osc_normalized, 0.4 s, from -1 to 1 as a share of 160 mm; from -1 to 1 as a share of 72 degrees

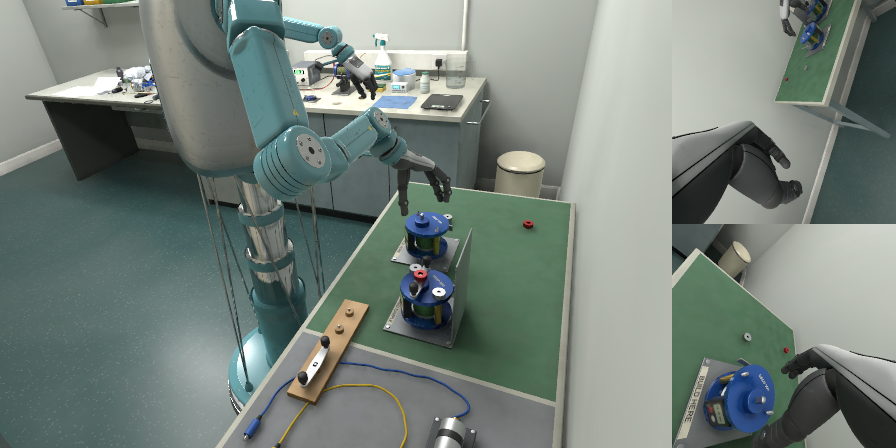R 331 -318 140, 4 -31 -95, 99 12 0, 90, tips 15 -4 125, 23 99 126, 6 102 125. L 459 298 210, 31 14 -94, -42 91 0, 11, tips 16 -28 124, 16 -65 125, 6 -43 74. Base. Camera -105 -1093 656, 24 81 -53, 94 -33 -9

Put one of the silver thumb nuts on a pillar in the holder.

[0.206, 0.130, 0.059, 0.054, 0.014, 0.193, -0.61, 0.001, 0.027, 0.005, -0.001, -0.014, -0.001, 0.003, -0.020, 0.000, 0.000, 0.000, 0.000, 0.000, 0.000, 0.000, 0.77, 0.000, 0.000, 0.000, 0.000, 0.000, 0.000, 0.000, 0.000, 0.000, 0.000, 0.000, 0.000]
